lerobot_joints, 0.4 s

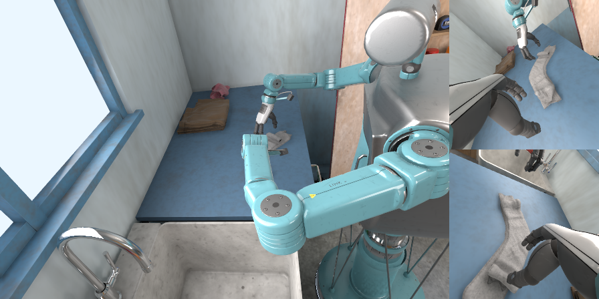R joints 49 50 -39 101 72 -81 -19, 479 -267 933, -12 -17 -98, 57 80 -21, 66, tips 15 6 124, 21 87 125, 4 87 125. L joints 93 38 -95 110 74 -47 18, 466 44 987, 1 -3 -100, -51 86 -3, 63, tips 15 -8 124, 21 -86 125, 4 -86 125. Torso joints 326. Base. Camera 248 707 1634, 34 -72 -61, -94 -30 -17
{"right_j1.pos": 48.7, "right_j2.pos": 50.0, "right_j3.pos": -39.3, "right_j4.pos": 101.3, "right_j5.pos": 71.7, "right_j6.pos": -81.0, "right_j7.pos": -19.4, "right_grip.pos": 69, "right_thumb_x.pos": 15.1, "right_thumb_y.pos": 6.3, "right_thumb_z.pos": 124.2, "right_index_x.pos": 21.1, "right_index_y.pos": 87.2, "right_index_z.pos": 125.4, "right_middle_x.pos": 4.1, "right_middle_y.pos": 86.9, "right_middle_z.pos": 124.8, "left_j1.pos": 93.0, "left_j2.pos": 38.0, "left_j3.pos": -94.8, "left_j4.pos": 110.4, "left_j5.pos": 73.9, "left_j6.pos": -46.8, "left_j7.pos": 18.3, "left_grip.pos": 65, "left_thumb_x.pos": 14.7, "left_thumb_y.pos": -7.9, "left_thumb_z.pos": 124.2, "left_index_x.pos": 20.9, "left_index_y.pos": -85.6, "left_index_z.pos": 125.1, "left_middle_x.pos": 4.2, "left_middle_y.pos": -85.6, "left_middle_z.pos": 125.0, "t1.pos": 326.3, "forward.pos": 0.0, "left.pos": 0.0, "turn_left.pos": 0.0}

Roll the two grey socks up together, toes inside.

{"right_j1.pos": 35.0, "right_j2.pos": 58.7, "right_j3.pos": -29.9, "right_j4.pos": 105.2, "right_j5.pos": 81.7, "right_j6.pos": -64.8, "right_j7.pos": -28.5, "right_grip.pos": 69, "right_thumb_x.pos": 15.1, "right_thumb_y.pos": 6.0, "right_thumb_z.pos": 124.2, "right_index_x.pos": 21.1, "right_index_y.pos": 87.5, "right_index_z.pos": 125.4, "right_middle_x.pos": 4.1, "right_middle_y.pos": 87.0, "right_middle_z.pos": 124.8, "left_j1.pos": 93.0, "left_j2.pos": 38.0, "left_j3.pos": -94.8, "left_j4.pos": 110.4, "left_j5.pos": 73.9, "left_j6.pos": -46.9, "left_j7.pos": 18.4, "left_grip.pos": 65, "left_thumb_x.pos": 14.4, "left_thumb_y.pos": -7.7, "left_thumb_z.pos": 124.2, "left_index_x.pos": 20.6, "left_index_y.pos": -86.1, "left_index_z.pos": 125.1, "left_middle_x.pos": 4.3, "left_middle_y.pos": -85.3, "left_middle_z.pos": 125.0, "t1.pos": 326.3, "forward.pos": 0.1, "left.pos": 0.0, "turn_left.pos": 0.0}
